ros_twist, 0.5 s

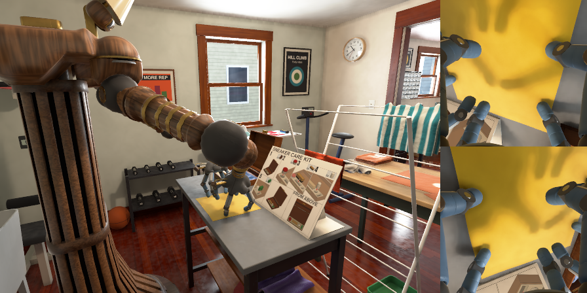R 514 -231 38, 4 40 -92, 77 58 28, 122, tips 0 -70 179, 71 0 179, 0 71 179, -71 2 179. L 526 -101 38, -3 -39 -92, -65 71 -28, 122, tips 0 71 179, 72 0 179, 0 -71 179, -71 -1 179. Base. Camera -6 -1088 539, 47 86 -22, 87 -49 -3

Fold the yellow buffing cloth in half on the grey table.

right_twist: {linear: {x: 0.001, y: -0.006, z: -0.003}, angular: {x: 0.00, y: 0.00, z: 0.00}}
right_gripper: {position: 0.109}
right_thumb: {thumb_x: 0.000, thumb_y: 0.016, thumb_z: 0.000}
right_index: {index_x: -0.016, index_y: 0.000, index_z: 0.000}
right_middle: {middle_x: 0.000, middle_y: -0.017, middle_z: 0.000}
right_ring: {ring_x: 0.014, ring_y: -0.001, ring_z: 0.000}
left_twist: {linear: {x: 0.000, y: 0.005, z: -0.003}, angular: {x: 0.00, y: 0.00, z: 0.00}}
left_gripper: {position: 0.108}
left_thumb: {thumb_x: 0.000, thumb_y: -0.017, thumb_z: -0.001}
left_index: {index_x: -0.017, index_y: 0.000, index_z: 0.000}
left_middle: {middle_x: 0.000, middle_y: 0.019, middle_z: -0.002}
left_ring: {ring_x: 0.015, ring_y: 0.001, ring_z: -0.001}
cmd_vel: {linear: {x: 0.000, y: 0.000}, angular: {z: 0.000}}
